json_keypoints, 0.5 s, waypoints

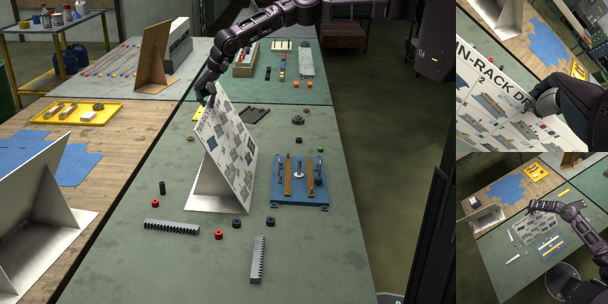R 661 -253 256, -21 5 -98, 94 -25 -21, 0, tips 12 34 104, 18 44 105, 4 44 105, -8 34 52, -17 33 47. Base. Camera 743 985 739, -10 -88 -46, -99 12 -2
{"arm": {"points": [685.8, -259.5, 373.4, 651.7, -250.8, 258.2, 670.6, -255.8, 254.0], "thumb": [11.9, 34.0, 103.7], "index": [18.0, 43.7, 105.1], "middle": [4.1, 44.0, 104.9], "ring": [-7.9, 33.7, 52.1], "little": [-17.2, 32.9, 47.2]}, "base": [0.0, 0.0, 0.000]}

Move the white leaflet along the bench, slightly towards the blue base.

{"arm": {"points": [640.7, -249.1, 393.0, 607.0, -240.2, 277.8, 625.9, -245.1, 273.6], "thumb": [16.6, 62.1, 88.2], "index": [16.5, 28.6, 97.8], "middle": [4.3, 29.9, 95.6], "ring": [-7.8, 33.5, 49.0], "little": [-17.2, 33.0, 44.2]}, "base": [0.0, -0.4, 0.000]}
